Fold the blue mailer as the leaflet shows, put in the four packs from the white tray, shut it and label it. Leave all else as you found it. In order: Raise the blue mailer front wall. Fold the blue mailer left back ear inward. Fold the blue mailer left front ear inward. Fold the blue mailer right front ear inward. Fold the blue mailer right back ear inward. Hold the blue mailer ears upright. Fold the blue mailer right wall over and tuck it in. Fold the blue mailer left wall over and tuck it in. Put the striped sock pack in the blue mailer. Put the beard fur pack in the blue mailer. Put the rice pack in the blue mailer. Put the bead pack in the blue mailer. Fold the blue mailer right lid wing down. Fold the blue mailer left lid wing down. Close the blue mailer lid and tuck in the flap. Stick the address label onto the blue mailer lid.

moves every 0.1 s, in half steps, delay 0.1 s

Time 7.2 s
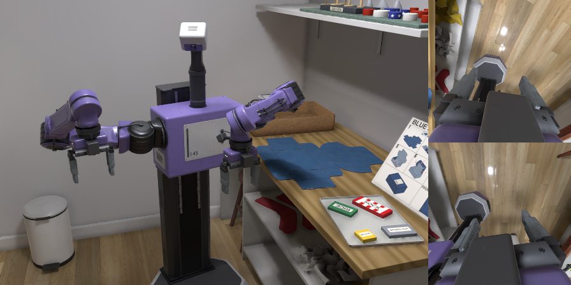C521 R415636525500600500413500451094e366623582 L523651536500600500413500451094e567597608

B513500501
B505500501
B500500504
B499500512
B499500521
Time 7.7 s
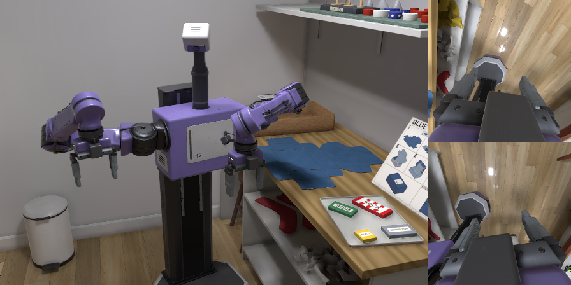C521 R418636521500600500413500450094e370623576 L526650533500600500413500450094e571597604

R503500498 B499500530
B498500537
R503500501 L503500501 B498500545
B497500552
B497500559
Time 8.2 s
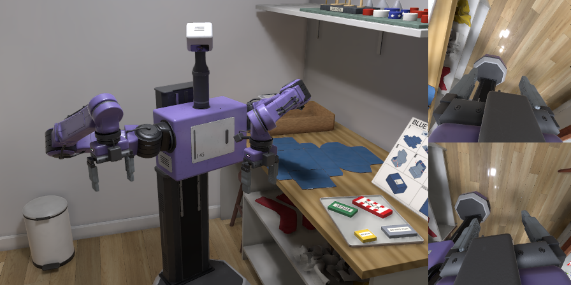C521 R434636515500600500420500440094e377623565 L540650540500600500420500440094e574597614

L503500501 B497500565
R503498501 B497500570
B497500575
R503498501 B496500579
B496500583
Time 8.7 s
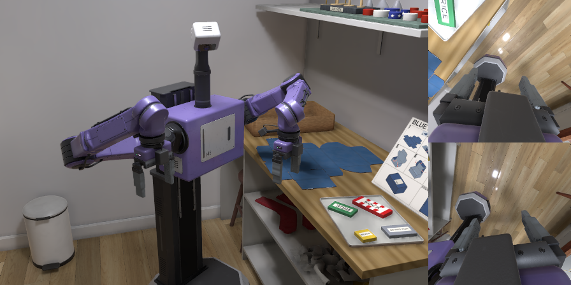C521 R466636508500600500437500422094e398623543 L563650558500600500437500422094e578597638

B496500586
L501500502 B496500588
L501500502 B496500588
B495500588
B496500588
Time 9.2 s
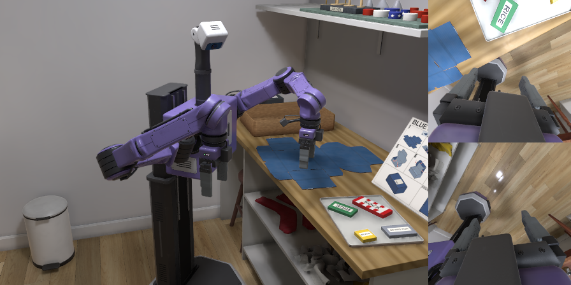C521 R508636511500600500464500407094e432623524 L585651589500600500464500407094e575597669

B496500587
B496500585
B496500581
B496500578
B496500573
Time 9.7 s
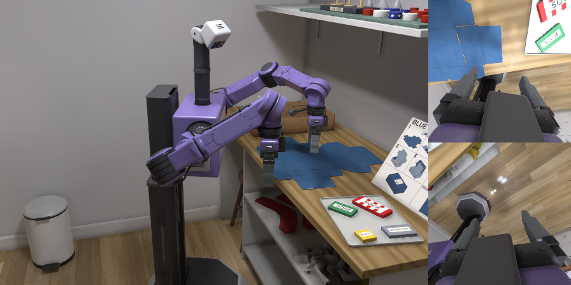C521 R545636527500600500493500400094e470623517 L596650623500600500493500400094e562597697

B496500568
B497500561
R499500498 B498500555
B498500547
R499500498 L499500498 B498500540
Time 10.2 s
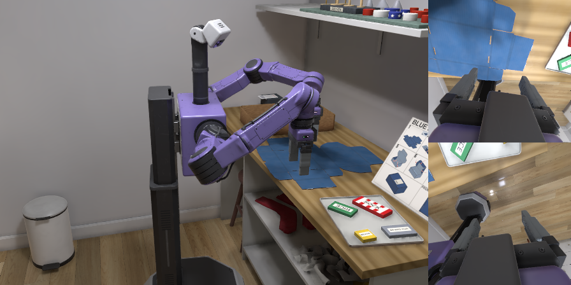C521 R569636545500600500516500401094e499623518 L597650650500600500516500401094e547597716

B498500532
B499500524
R497500499 B499500516
L501500497
R499500498
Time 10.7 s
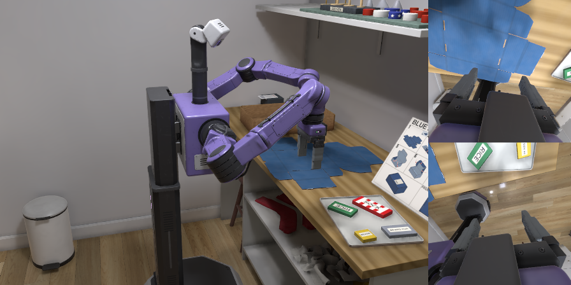C521 R578636554500600500525500403094e512623521 L595650662500600500525500403094e539597723

hold
hold
hold
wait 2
L505500504501500497500
L519498513503500489500
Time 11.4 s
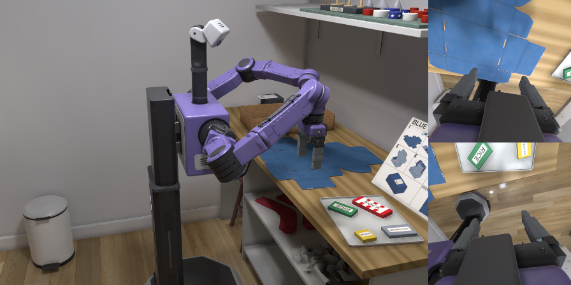C521 R578636554500600500525500403094e512623522 L595650661500600500525500403094e538597723

L535496526506502478500
L551490538510502469500
L567484549513506458500
L581472558515508450500e479476523
L592460565518512442500e473470529
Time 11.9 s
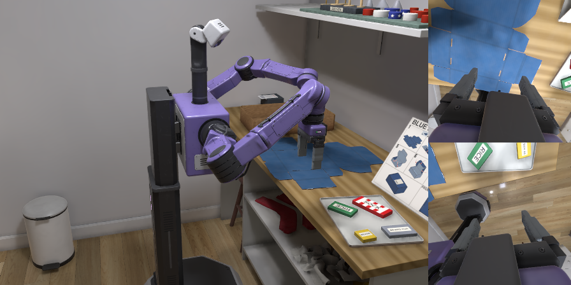C521 R578636554500600500525500403094e512623522 L604649667517598505523501403094e537595725

L597442569520514434500e468466532
L597424569521520428500e463466539
L592408565524528424500e457466542
L581394553526538423500e452466545
L563388538527546425500e446468547
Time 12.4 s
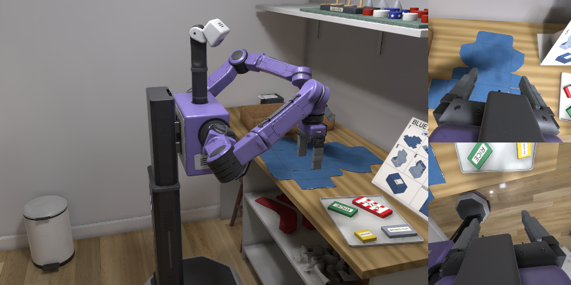C521 R578636554500600500525500403094e512623522 L625636682564576514512508401094e530588733

L541386520527552430500e442470549
L520392498525558435500e444474548
L502404476522564442500e449482545
L489426456516568452500e460490539
L477450444512572464500e470498533
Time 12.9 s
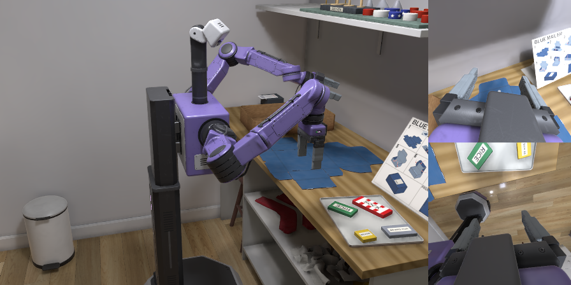C521 R578636554500600500525500403094e512623522 L634612685594532491481529406094e518582743

L467476441512572477500e479502528
L453506446517572493500e485508527
L442536459524568505500e487510526
L435564482530562517500e489510525
L429592508540554526500e488508523
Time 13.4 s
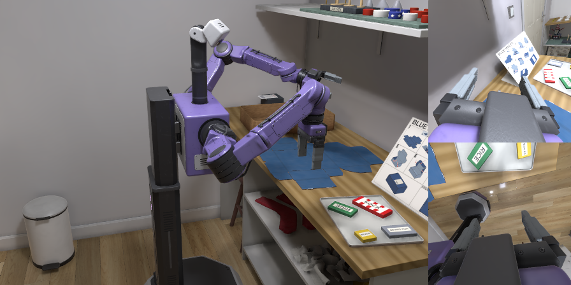C521 R578636554500600500525500403094e512623522 L626607673580521444441544432094e512582749

L429610538549544534500e488508520
L431618564554534538500e487508519
L436618589558522541500e489508518
L443614610560512542500e491506517
L449602625563504538500e492506514
